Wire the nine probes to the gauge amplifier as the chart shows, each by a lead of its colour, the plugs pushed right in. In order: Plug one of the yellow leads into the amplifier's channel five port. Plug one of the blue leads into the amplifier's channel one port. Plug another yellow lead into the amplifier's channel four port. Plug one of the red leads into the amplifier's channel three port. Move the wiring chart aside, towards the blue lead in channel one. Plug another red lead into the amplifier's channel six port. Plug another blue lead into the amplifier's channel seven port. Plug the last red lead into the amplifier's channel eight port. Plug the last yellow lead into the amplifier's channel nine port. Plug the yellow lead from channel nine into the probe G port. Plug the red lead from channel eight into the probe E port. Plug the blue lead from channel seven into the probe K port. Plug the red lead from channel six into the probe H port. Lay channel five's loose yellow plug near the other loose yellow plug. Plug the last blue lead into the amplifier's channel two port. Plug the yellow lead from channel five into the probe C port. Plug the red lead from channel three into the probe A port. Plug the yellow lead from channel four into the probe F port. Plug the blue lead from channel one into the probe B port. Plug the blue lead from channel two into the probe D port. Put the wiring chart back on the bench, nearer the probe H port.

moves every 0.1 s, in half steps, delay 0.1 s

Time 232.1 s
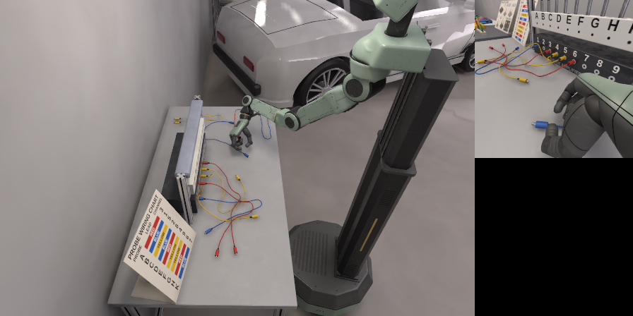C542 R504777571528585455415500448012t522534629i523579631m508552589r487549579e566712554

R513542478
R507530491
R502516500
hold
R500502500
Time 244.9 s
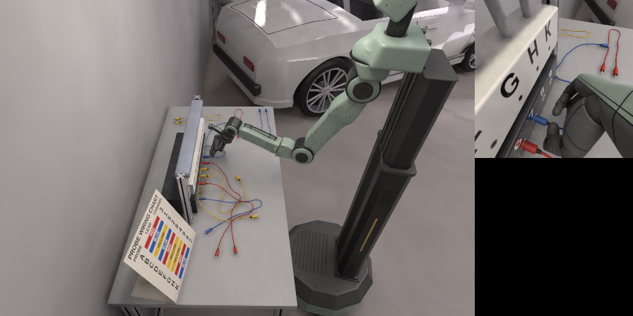C542 R461769554453583469497534594007t521537629i524572631m508554578r487551569e572730515

R534474582507472505500i499506500m500500507r500499506
R533482590507468507500t500498500r500498505
R537488591509464507500m500500503r500499504
R541494590510464509500
R545504588510462509500
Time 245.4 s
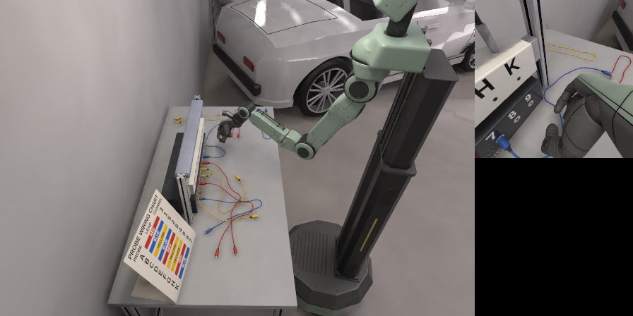C542 R471762576459583461469527591013t522534629i523579631m508552589r487548578e577730524

R549510587510460511500
R550512585510460511500
R552514583510462511500
R552516581512462510500
R553518578512460510500
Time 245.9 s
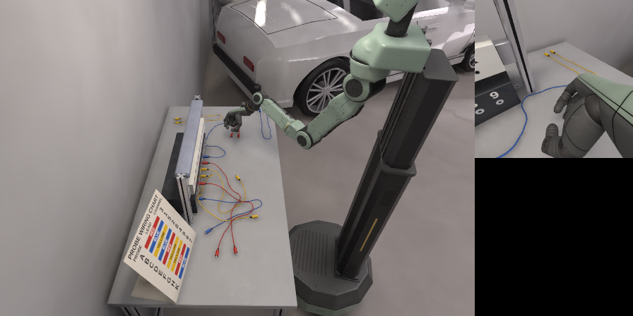C542 R485765600467583454434515574012t522534629i523579631m508552589r487549579e580726539

R550518571512462510500
R546518559510468509500
R533520539507476507500
R519522519507484505500
R506522501504492501500
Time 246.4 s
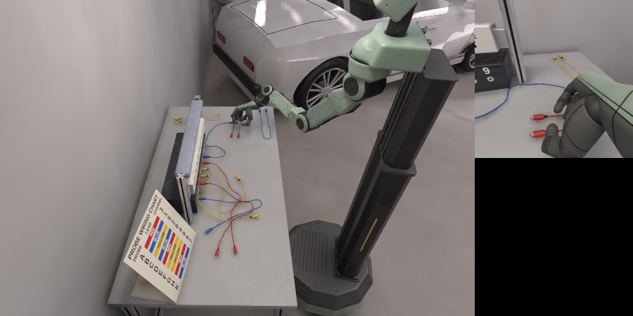C542 R498770617475584452413502550012t522534629i523579631m508552589r487549579e581717557

R499520492
R497512492502500500500
hold
hold
hold
